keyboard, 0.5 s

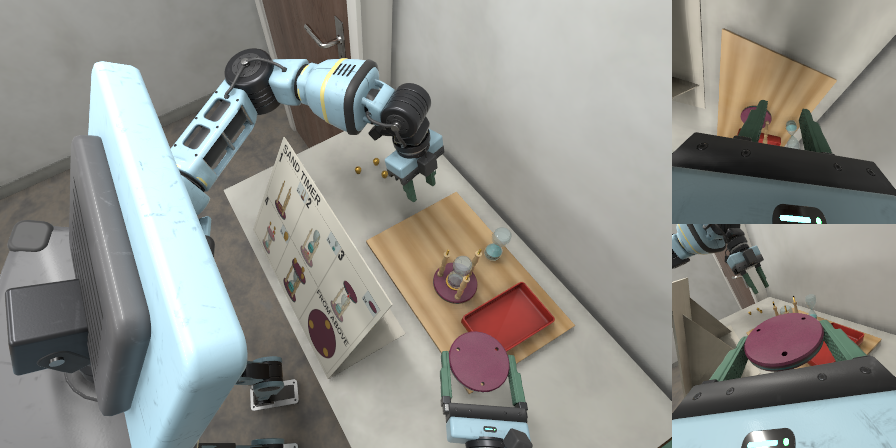R 167 710 129, 8 14 99, 100 1 -8, 95. L 112 718 490, 19 97 -12, 77 -8 63, 46. Base. Camera 886, -9 86 50, 100 10 0

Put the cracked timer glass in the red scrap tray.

R> x11 L> d43 r28 s105 k7 q12 l5 z3
